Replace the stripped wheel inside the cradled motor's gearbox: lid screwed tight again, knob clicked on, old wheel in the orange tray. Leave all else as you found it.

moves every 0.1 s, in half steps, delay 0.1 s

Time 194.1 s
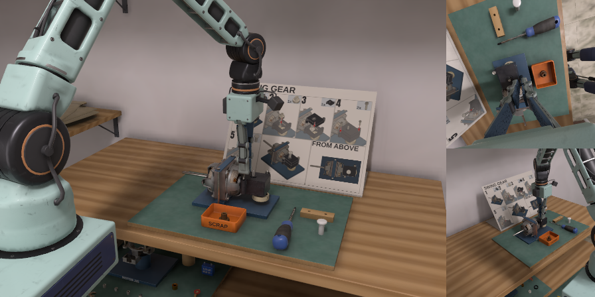C520 R511599496501600503463503407007e453481448

R500510500
R500510500
R500510500
R500510500
R500510500
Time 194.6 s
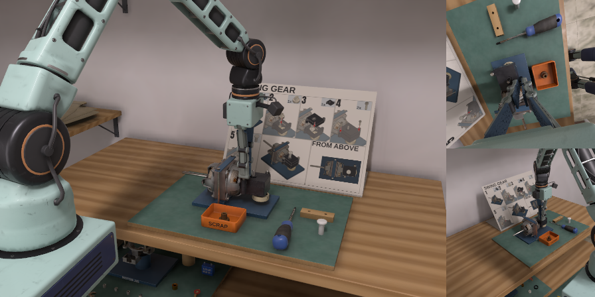C520 R511602496501600503463503407007e454482449

R500510500
R500510500
R500510500
hold
R500500500
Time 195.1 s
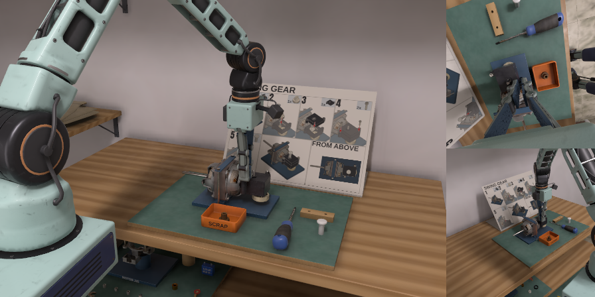C520 R511603496501600503463503407007e454483450

hold
hold
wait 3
R500500500500500500510
R498500499500500500506
hold
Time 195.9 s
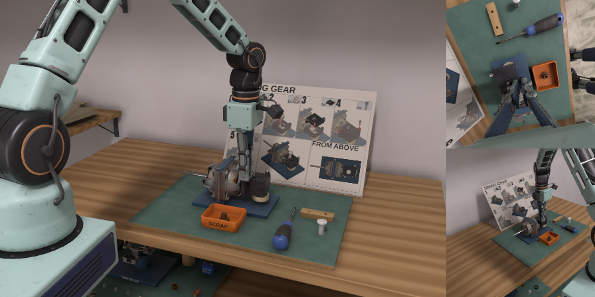C520 R511603496501600503463503407012e454483449

hold
R502492501500502500500
R501466498501504498500
R506452487508514499500
R514472462523536499500
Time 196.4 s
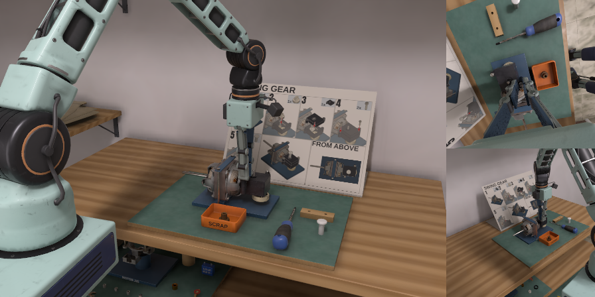C520 R511599496502600504461504408014e452480446

R526506440535558499500
R529526430541568502500
R528530432543566506500
R527530436542562510500
R527530436542558513500
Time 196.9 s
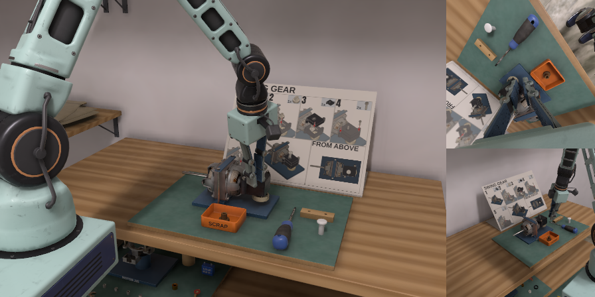C520 R518602480510593534420528448014e458473427

R525532435544558517500
R525530435545556521500
R528530434549554527500
R531530431552554529500
R530526438546546527500
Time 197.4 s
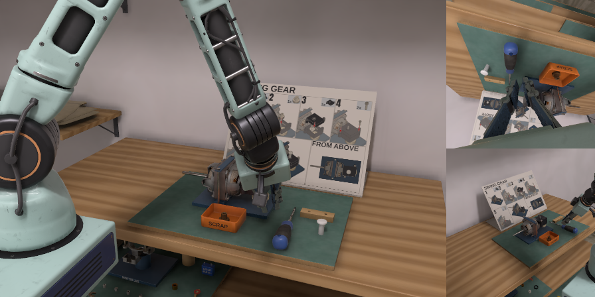C520 R525610463519575563402519507014e477480408

R524522452537536522500
R512512474522520514500
R504504490509508505500
hold
hold
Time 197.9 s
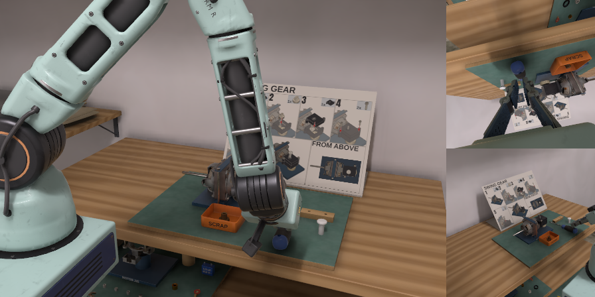C520 R529613454525562575405500531014e486487401

R502500501500500500529
hold
hold
hold
hold
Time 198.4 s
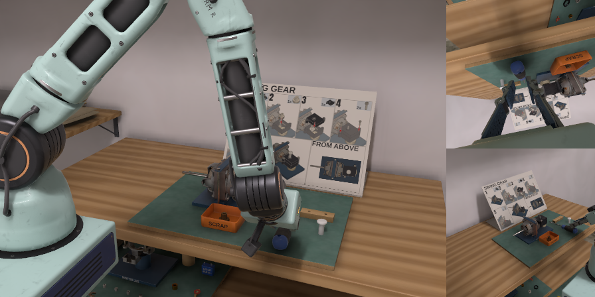C520 R529613454525562575405500532042e486487401

hold
R500502500
R497516500
R497534500499498502500
R500542500
R500540500
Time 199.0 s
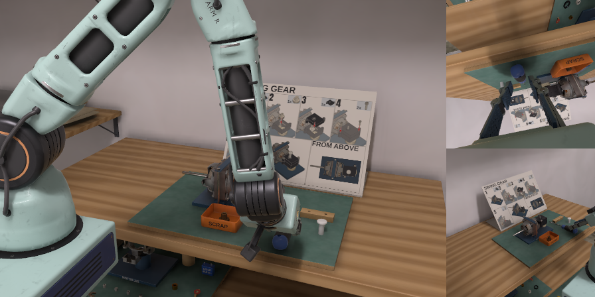C520 R529618454524562575405500531043e490491401

R500524500
R500508500
R498502499498500499500
hold
R500500500
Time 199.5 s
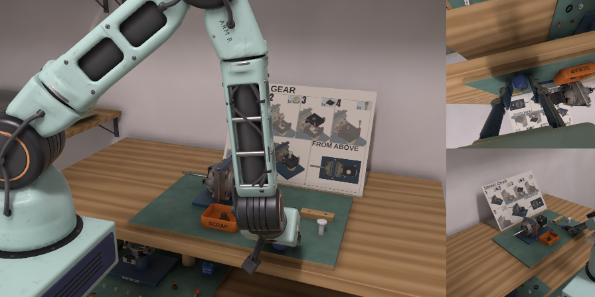C520 R529623454524562574405501531043e492494401

R500500500500500500460
R500500500500500500460
R500500500500500500460
hold
hold
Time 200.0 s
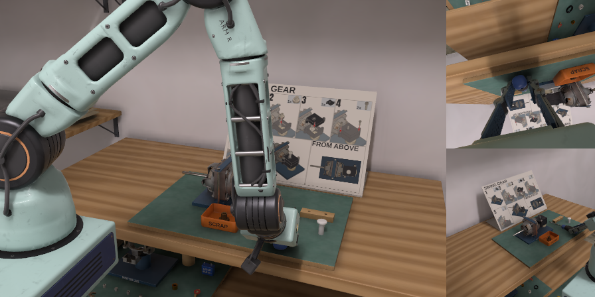C520 R529623454524562574405501531033e492494401

hold
R500498500
R499476504494498500500
R498448509486496498500
R494434516471492496500
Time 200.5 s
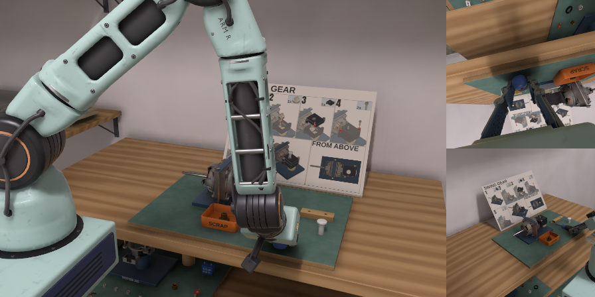C520 R529619455524565573405502530032e486487403

R492436522457488497500
R492442525453486496500
R496446523457488494500e409452553
R497448521461490495500e417468558
R497450521461488495500
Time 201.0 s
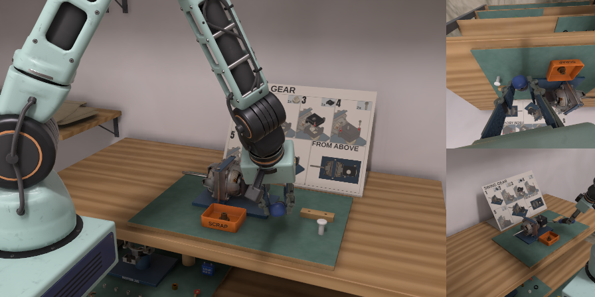C520 R526603460520587545402514516032e460471417

R497450521461488495500
R495448524459488496500
R492448525456488496500
R492448522452488498500
R492452522448486499500e477518562
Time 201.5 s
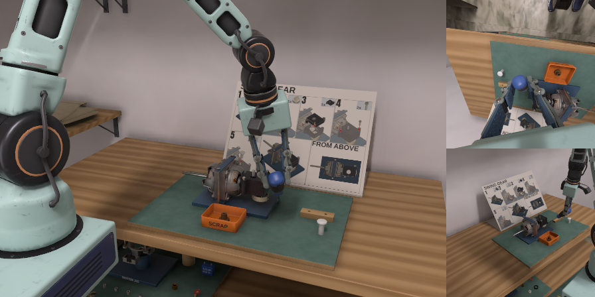C520 R525589466521597511402521497032e444470432

R493458523446484504500
R492464522447484506500
R490474523448486508500
R489484525447486509500
R490502521455488509500
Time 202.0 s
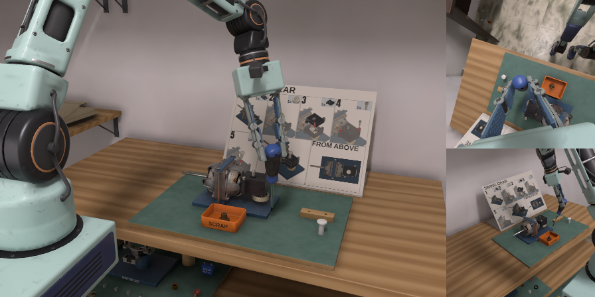C520 R523579473519592466404511475032e444481452

R494522513469492508500
R496524505482494505500
hold
hold
hold
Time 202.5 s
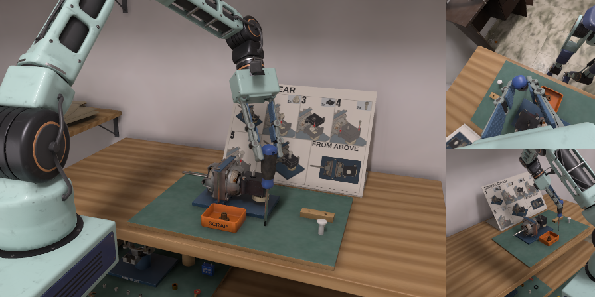C520 R522582476518584448405500468032e446489461

hold
R500508500
R500516500503500500500
R500512500513500503500
R502510501525500508500
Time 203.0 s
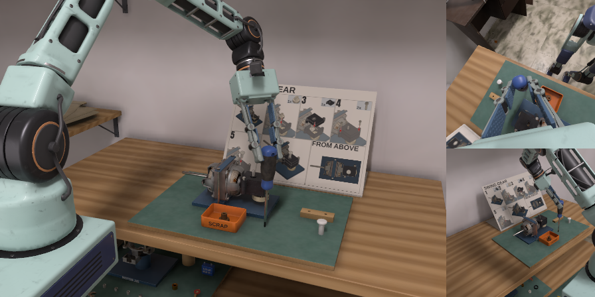C520 R522582475517585450405500468032e446488460

R502510501533500513500
R499512502538500514500
R496512502541500517500
R496514499541500517500
R496516499541500520500
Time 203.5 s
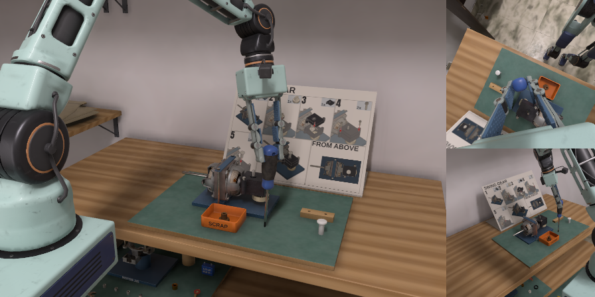C520 R523582475509597480405502468032e450477444

R496516499537500519500
R496516502524500513500
hold
hold
hold
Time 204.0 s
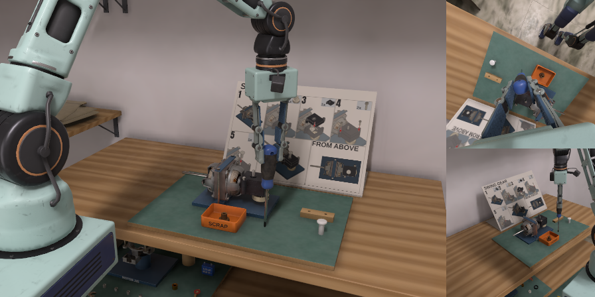C520 R522582475501600500405501468031e452475437

R495490503502482504500
R492466509500458503500
R494454513500426500500
R490462518501400498500
R489470522500386500500
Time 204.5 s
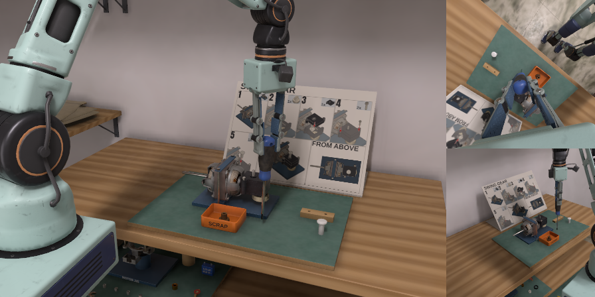C520 R521575477500600501426501432031e452473433

R489470522500384500500
R489470522500384500500
R489470519500384500500
R489472519498384499500
R487470521500382497500
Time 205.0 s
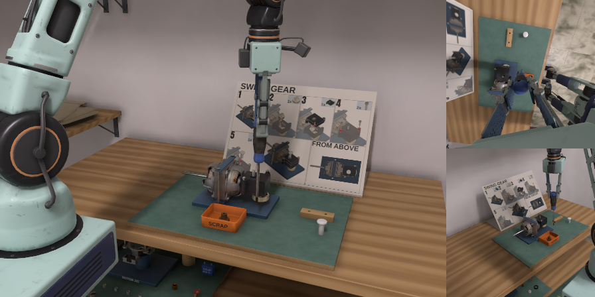C520 R518567483500600500526500403031e452472430

R489470522500382500500
R489470522500382500500
R489472522500382500500
R487472521500384500500
R487478521500384500500
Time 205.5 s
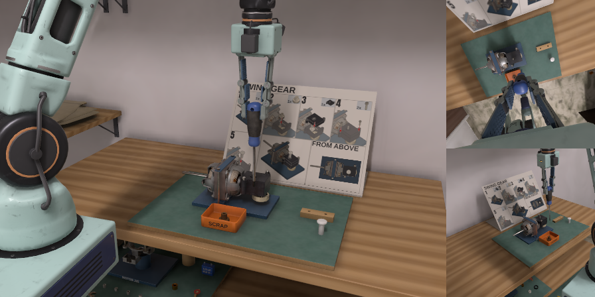C520 R515559488500600500598500479031e453471428

R490484521500384500500
R489490522499384502500
R490492521497384503500
R487492521499384504500
R489494519500388503500
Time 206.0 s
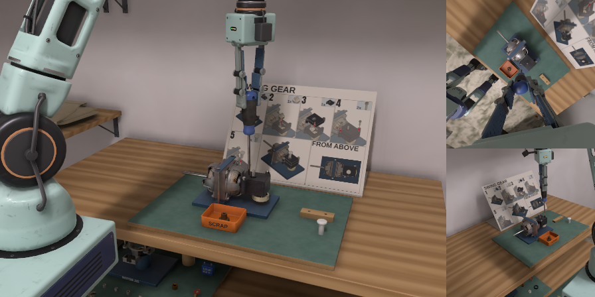C520 R512555494499600499563502577031e457473428

R490506515500408503500
R494518510499438502500
R498514506499468502500
R499504502
hold
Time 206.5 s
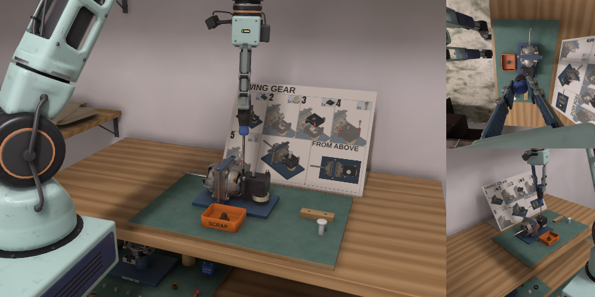C520 R510557497498600497507503600031e460475429

hold
R502504501501500498500
R503510500
R501516498
R500520500
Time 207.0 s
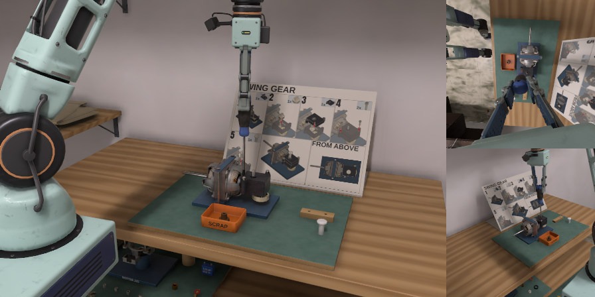C520 R510559497499600497507503600031e460474429

R500514500
hold
hold
R502510501500548500500
R502510501500596500500
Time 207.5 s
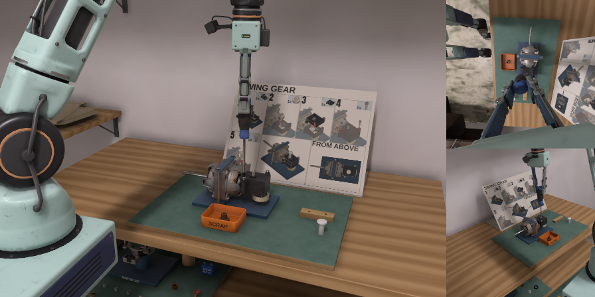C520 R510560497499600498511502599031e460474430

R502510501500616500500
R502510501500618500500
R502510501500616500500
R502510501500618500500
R500510500501618498500
